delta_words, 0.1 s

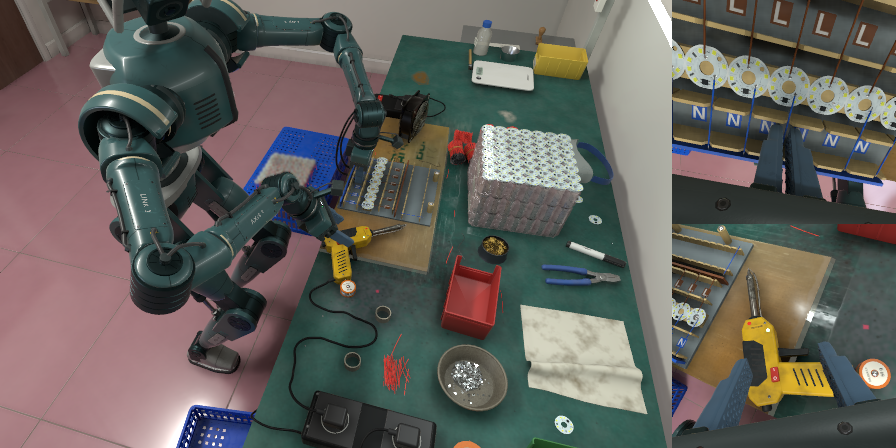R 23 767 693, 60 78 20, 31 1 -95, 62. L 74 840 957, -6 100 2, -26 0 -96, 5. Base. Camera 868, 1 73 68, 100 -1 0

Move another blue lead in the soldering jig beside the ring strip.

R right 0 tipaway 0 L right 0 open 2
